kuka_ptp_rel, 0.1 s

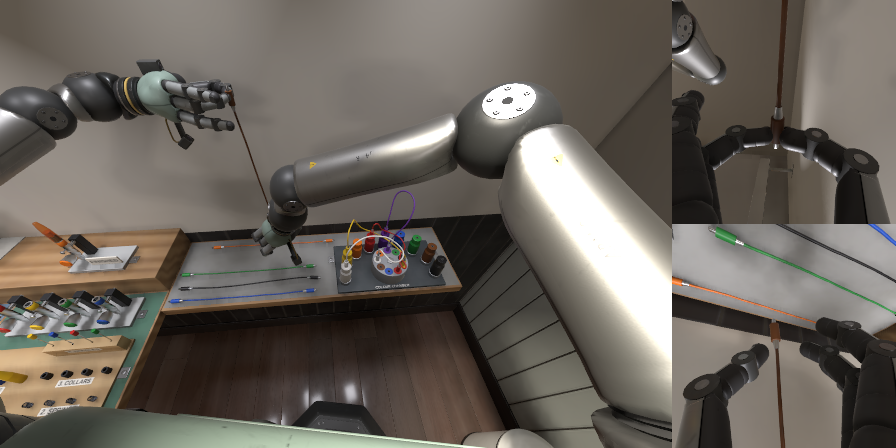R joints 109 -8 -114 91 -47 -10 61, 542 205 1013, 41 33 -85, -63 77 0, 29, tips 0 -24 145, 23 38 146, 0 23 147, -23 44 147. L joints 89 74 -74 96 -13 59 1, 575 236 1373, 17 -99 0, 99 17 0, 5, tips 0 6 129, 23 -79 145, 0 -17 130, -23 -89 140. Torso joints 785. Base. Camera 135 10 1512, 69 6 -72, 8 -100 0

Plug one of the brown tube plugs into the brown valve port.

R: GRIP(28.6)
L: GRIP(0.0)
